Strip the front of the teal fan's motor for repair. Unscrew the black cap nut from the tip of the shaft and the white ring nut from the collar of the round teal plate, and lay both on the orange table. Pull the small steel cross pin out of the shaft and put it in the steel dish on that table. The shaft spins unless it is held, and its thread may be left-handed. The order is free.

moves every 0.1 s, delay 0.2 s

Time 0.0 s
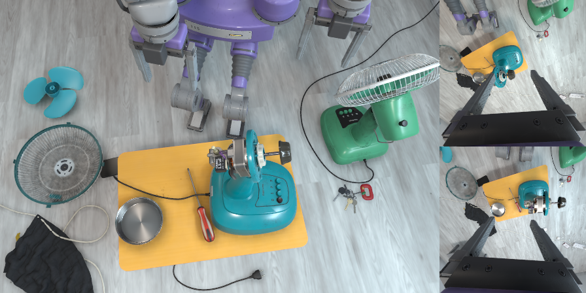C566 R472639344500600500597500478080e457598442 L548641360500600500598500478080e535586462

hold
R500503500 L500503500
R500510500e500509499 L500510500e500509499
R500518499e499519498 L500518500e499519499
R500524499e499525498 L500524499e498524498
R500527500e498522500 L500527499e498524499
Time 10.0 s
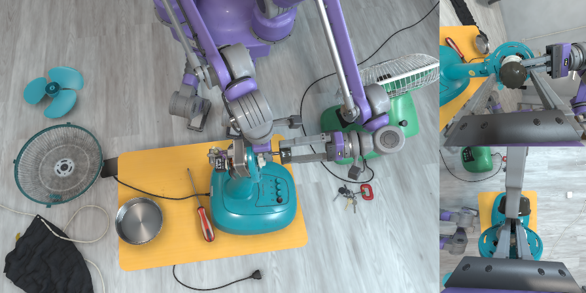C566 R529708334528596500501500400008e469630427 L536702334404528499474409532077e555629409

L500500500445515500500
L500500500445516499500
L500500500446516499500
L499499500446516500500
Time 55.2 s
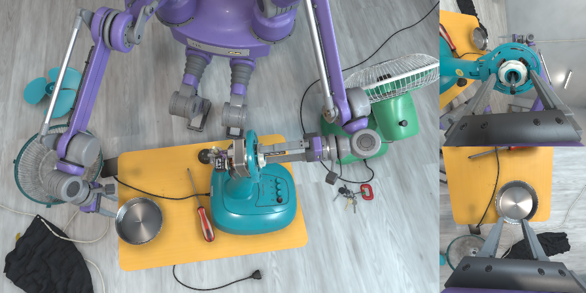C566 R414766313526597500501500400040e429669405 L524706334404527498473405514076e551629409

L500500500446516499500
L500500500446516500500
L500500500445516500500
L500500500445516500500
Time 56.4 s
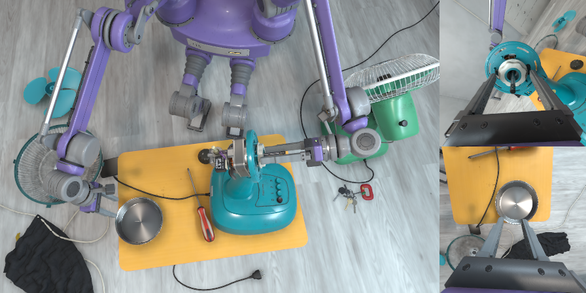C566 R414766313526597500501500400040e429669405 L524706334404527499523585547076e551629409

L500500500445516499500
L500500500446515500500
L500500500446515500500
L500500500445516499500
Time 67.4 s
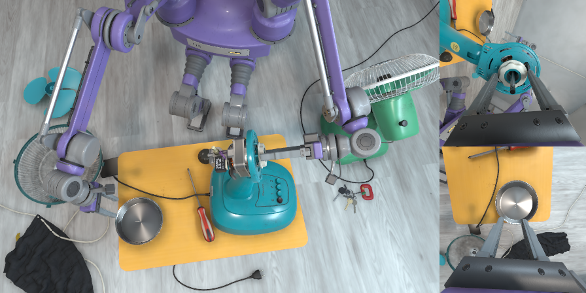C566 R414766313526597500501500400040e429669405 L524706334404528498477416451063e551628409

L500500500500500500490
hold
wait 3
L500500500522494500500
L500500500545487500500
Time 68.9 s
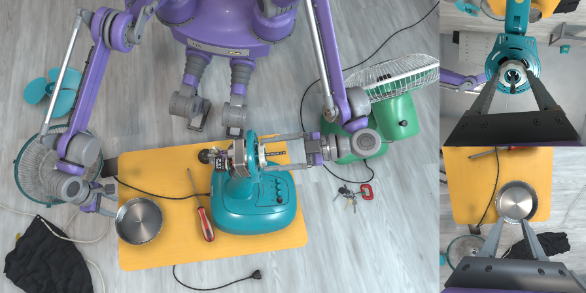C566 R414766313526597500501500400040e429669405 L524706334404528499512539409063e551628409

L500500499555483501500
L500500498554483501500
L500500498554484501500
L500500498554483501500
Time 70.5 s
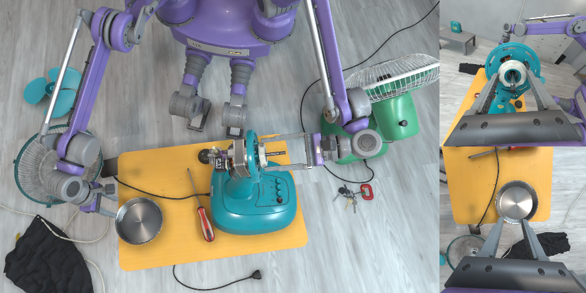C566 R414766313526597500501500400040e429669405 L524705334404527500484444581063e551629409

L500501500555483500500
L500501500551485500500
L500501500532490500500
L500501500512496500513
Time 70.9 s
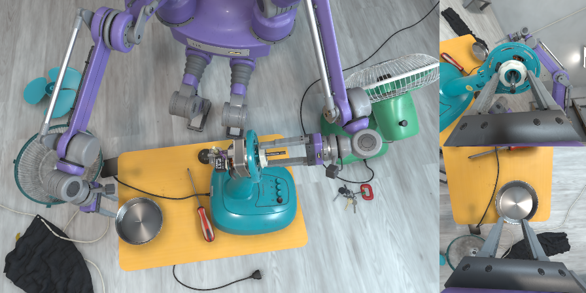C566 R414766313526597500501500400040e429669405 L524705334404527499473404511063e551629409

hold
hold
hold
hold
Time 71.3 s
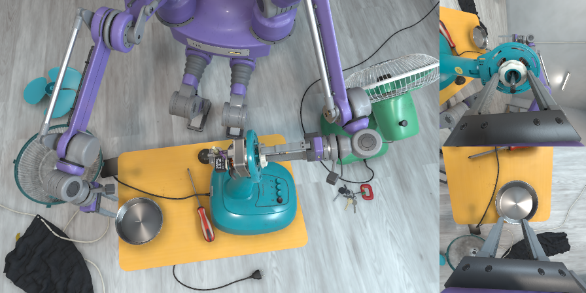C566 R414766313526597500501500400040e429669405 L524706334404527499473404491071e551629409

hold
L500500500478506499500
L500500500456513499500
L499500500447515499500
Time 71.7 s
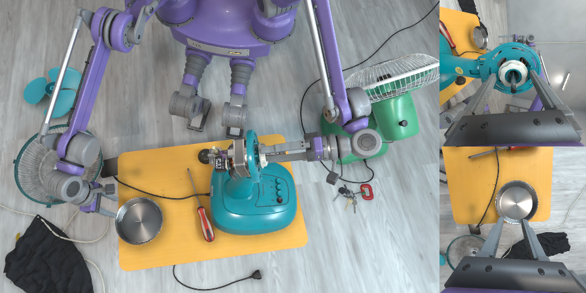C566 R414766313526597500501500400040e429669405 L524706334404528498472404504076e551629409

L499500500446515500500
L500500500446516500500
L501500500446516499500
L500500500446516499500
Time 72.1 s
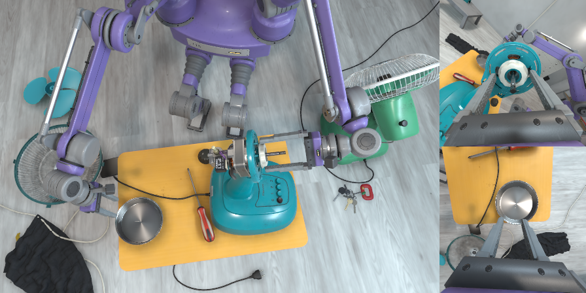C566 R414766313526597500501500400040e429669405 L524706334404527498481438576076e551629409

L500500500445516500500
L500500500446516500500
L500500500446515500500
L499499500446515499500
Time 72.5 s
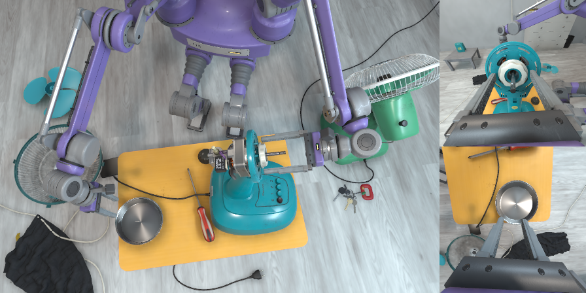C566 R414766313526597500501500400040e429669405 L524706334404527499502512599076e551629409

L500500500446515499500
L500500500446516499500
L500500500446516499500
L500500500446516500500
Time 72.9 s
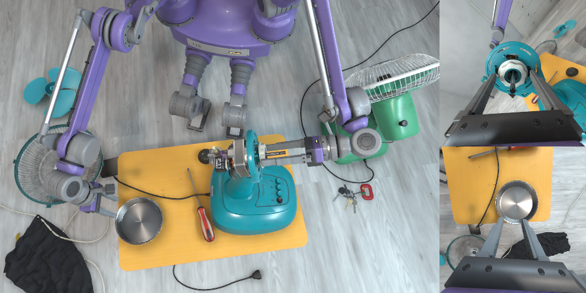C566 R414766313526597500501500400040e429669405 L524706334404528498522578558076e551628409

L500500500446516500500
L500500500446516499500
L499500500446515499500
L500500500445515500500
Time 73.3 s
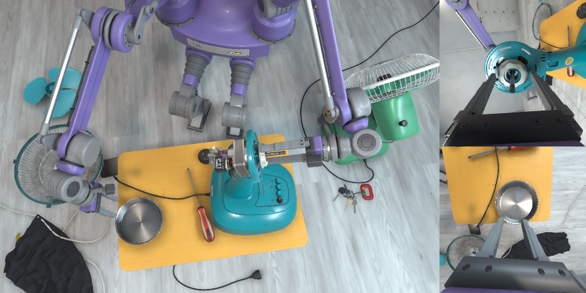C566 R414766313526597500501500400040e429669405 L524706334404528499527594479076e551629409

L500500500445516500500
L500500500446516499500
L500500500446515499500
L500500500446515499500
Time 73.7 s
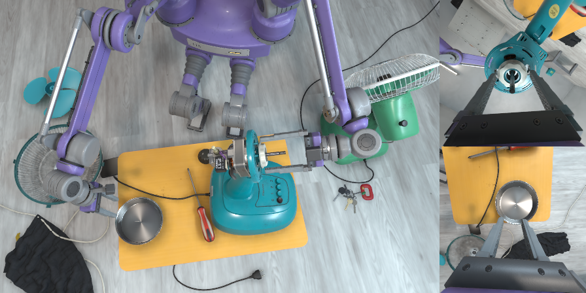C566 R414766313526597500501500400040e429669405 L524706334404528499515548414076e551629409

L500500500446515499500
L500500500446516500500
L500500500446516500500
L500500500446515499500
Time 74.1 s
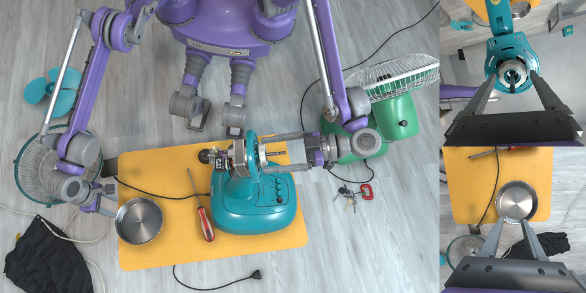C566 R414766313526597500501500400040e429669405 L524705334404528499493471405076e551628409

L499500500449514499500
L500500500468509500500
L500501500488504500500
hold
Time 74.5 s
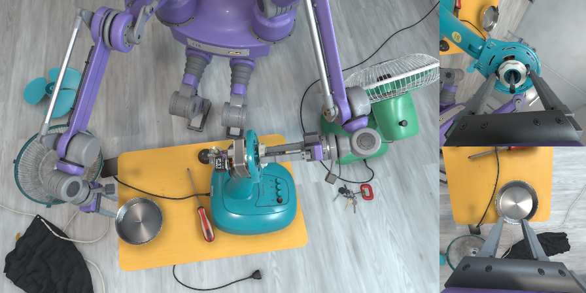C566 R414766313526597500501500400040e429669405 L524706334404528498478419446076e551628409

L500500500500500500460
L500500500501500500460
L500500500501500500460
L500500500500500500460
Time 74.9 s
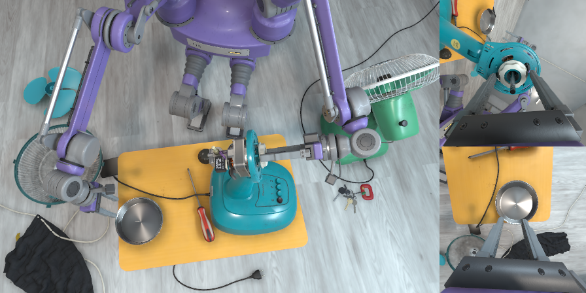C566 R414766313526597500501500400040e429669405 L524706334404528499477418447072e551629409

L500500500500500500490
L500500500500500500490
L500500500500500500490
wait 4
L500500500522493500500
L500500500544487500500
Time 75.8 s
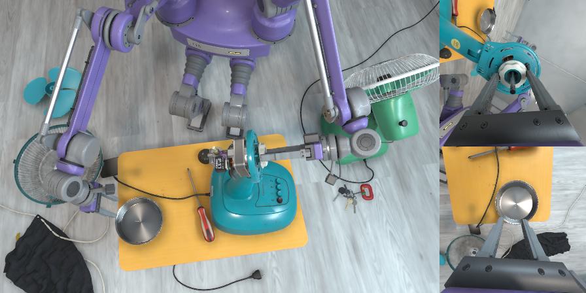C566 R414766313526597500501500400040e429669405 L524706334404528499477418447063e551629409

L500500500553484501500
L500499500554484501500
L501499500554484501500
L501499499554484501500
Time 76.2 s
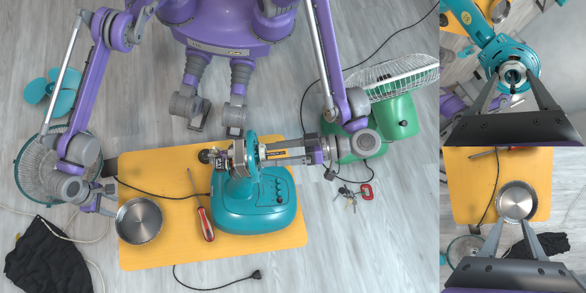C566 R414766313526597500501500400040e429669405 L524706334404528499491464407063e551628409

L501499499554484501500
L501499499554484501500
L501499499554484501500
L501499499554484501500
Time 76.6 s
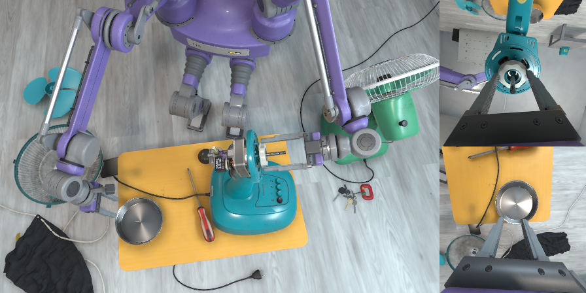C566 R414766313526597500501500400040e429669405 L524706334404528499513541410063e551628409

L501499499554484501500
L501499499554483501500
L501499499554483501500
L501499498554484501500
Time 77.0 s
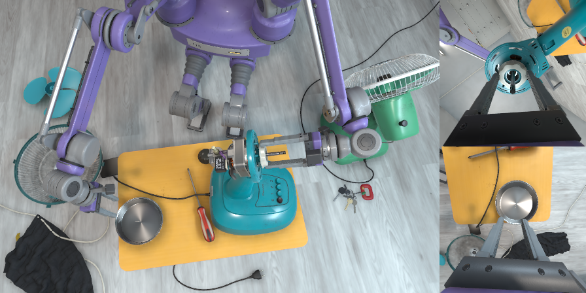C566 R414766313526597500501500400040e429669405 L524706334404528499527592471063e551628409

L502500498554484501500
L502500499554483501500
L502500499554483501500
L502500499554484501500
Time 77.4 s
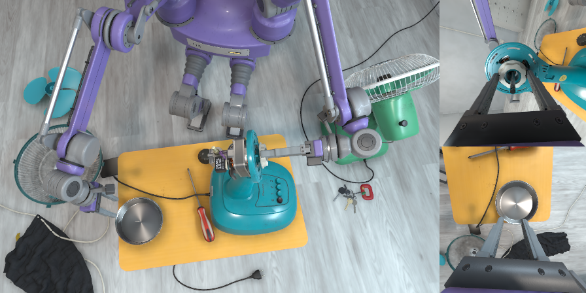C566 R414766313526597500501500400040e429669405 L524705334404528499524583551063e551628409

L502500499554484501500
L502500499554483500500
L502500499554483500500
L502500499554484501500
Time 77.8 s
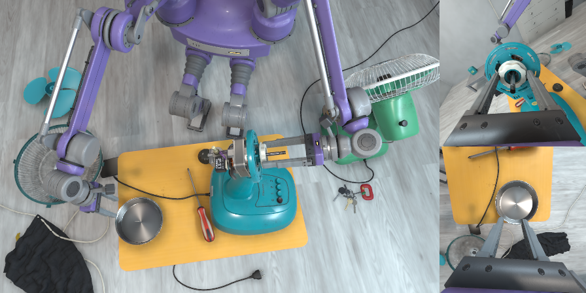C566 R414766313526597500501500400040e429669405 L524705334404528499505520598063e551628409

L502500499554484500500
L503500500554484500500
L503500500554483500500
L503500500555484500500
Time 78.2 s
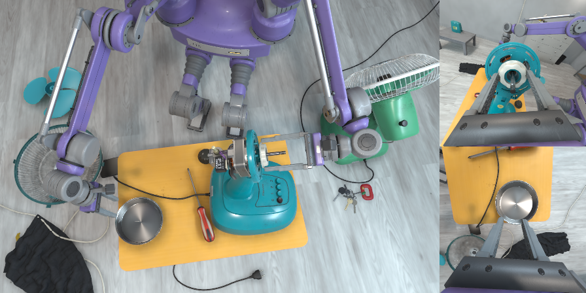C566 R414766313526597500501500400040e429669405 L524705334404528499483444581063e551629409

L503500500554484500500
L503500500550485500500
L501500500532491500500
L500500500512497500500
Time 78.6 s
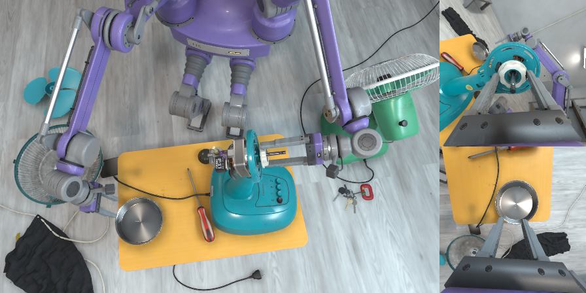C566 R414766313526597500501500400040e429669405 L525705334404528498472405512063e551628409

L500500500502499500500
hold
hold
L503499500
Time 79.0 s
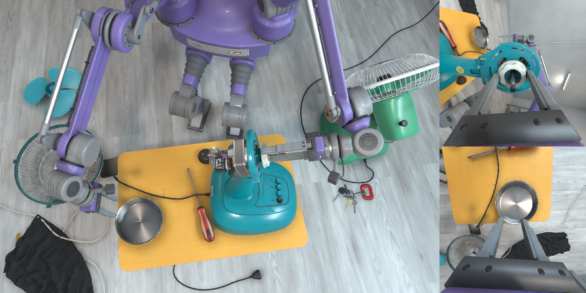C566 R414766313526597500501500400040e429669405 L525705334404528498472404491063e551628409

L508497500
L517495500
L525493500
L534491500
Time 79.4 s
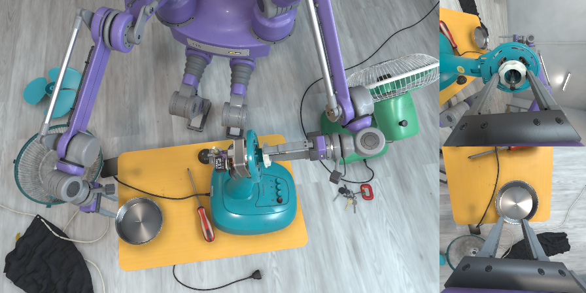C566 R414766313526597500501500400040e429669405 L528704334404528498472404492063e552628409

L539490502499501499500
L533495504496502497500
L521503508494502496500
L512517518492503494500
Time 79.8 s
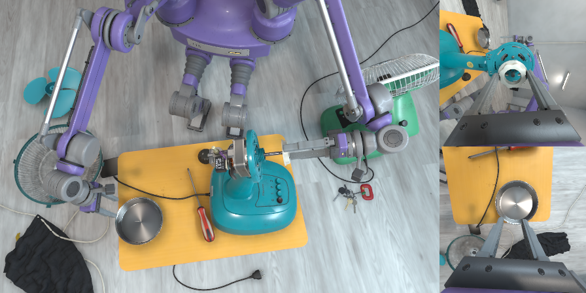C566 R414766313526597500501500400040e429669405 L542701334404529498471405493063e557629409

L509528527489504491500
L507535532487506489500
L507538535486507488500
L508539536486507488500
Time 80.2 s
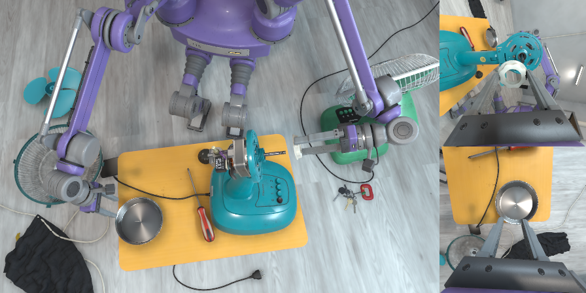C566 R414766313526597500501500400040e429669405 L548709343408539498461408508063e557627412

L508539536487508488500
L504539535487509488500
L500539535487509488500
L494539534488510488500
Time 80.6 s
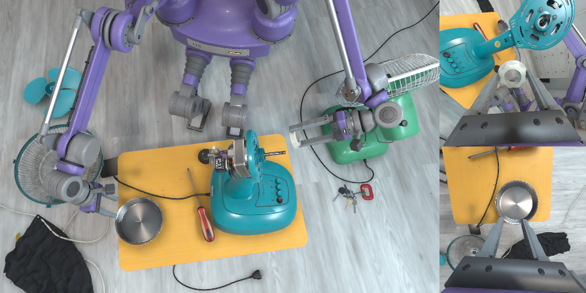C566 R414766313526597500501500400040e429669405 L550726358415553498449420531063e557625415

L488538533488510488500
L480536530489511488500
L474533527489511489500
L468530523490512489500
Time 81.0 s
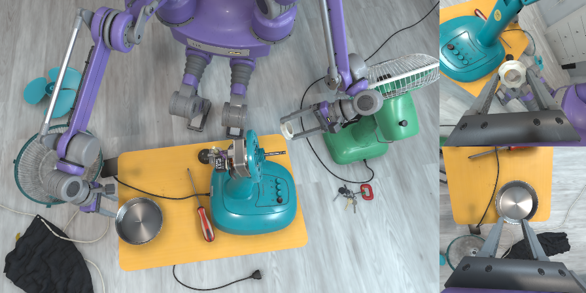C566 R414766313526597500501500400040e429669405 L547743373426567498442437552063e554624415

L463526519490512488500
L458522515490512488500
L456519512490512489500
L455518509491513489500
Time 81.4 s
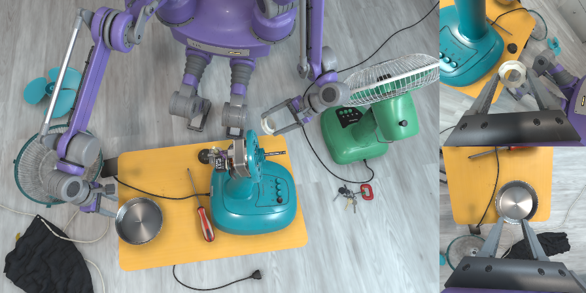C566 R414766313526597500501500400040e429669405 L532755382438579499444457570063e547623415

L455518506492513489500
L454517504493514489500
L454517501493514489500
L454517499493514489500
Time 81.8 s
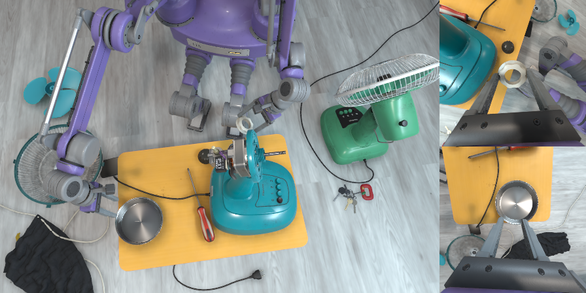C566 R414766313526597500501500400040e429669405 L513763385452588499453475585063e536624414

L455517497494514490500
L455517494495515490500
L455518492496515489500
L455518490496515489500
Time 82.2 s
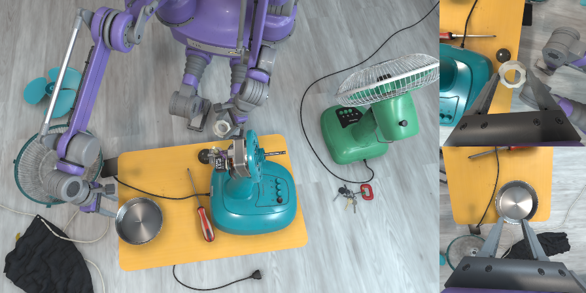C566 R414766313526597500501500400040e429669405 L493771384467594499470490595063e523627412

L456517488497515489500
L457517486497515489500
L459518485498516489500
L462522485499515490500
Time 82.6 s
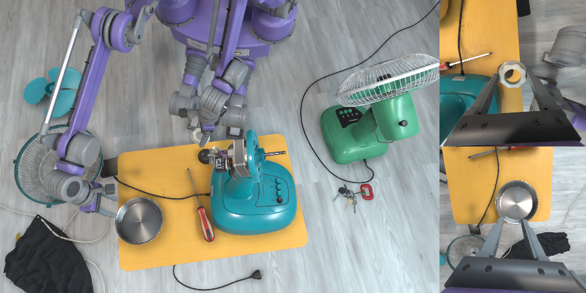C566 R414766313526597500501500400040e429669405 L474778380484599500491499600063e510635409

L467527486499514491500
L476534489499509494500
L483538493500504497500
L491537497500501499500
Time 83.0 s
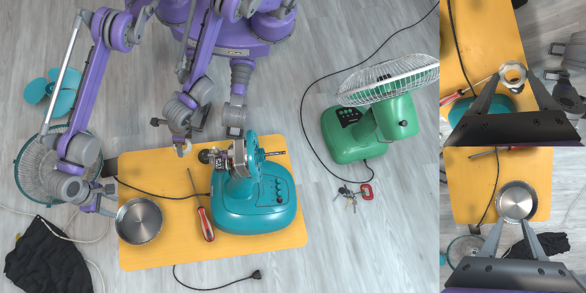C566 R414766313526597500501500400040e429669405 L459789373498600500513500599063e497648405

L497533499
L500524500
L500516500
L500511500
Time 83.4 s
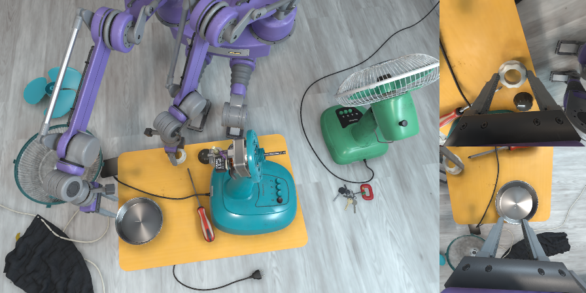C566 R414766313526597500501500400040e429669405 L455804372500600500515500599063e492661401

L500508500
L500505500
hold
hold
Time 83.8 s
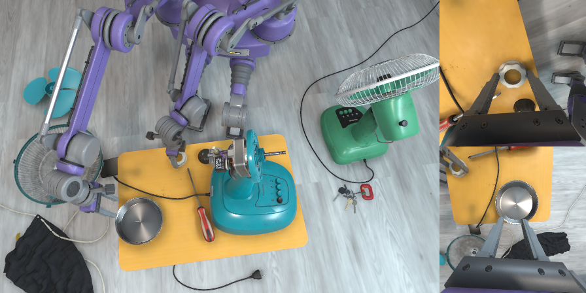C566 R414766313526597500501500400040e429669405 L455808372500600500514500599063e491664400

L500502500500500500513
L500501500
hold
L500500500
L500495500
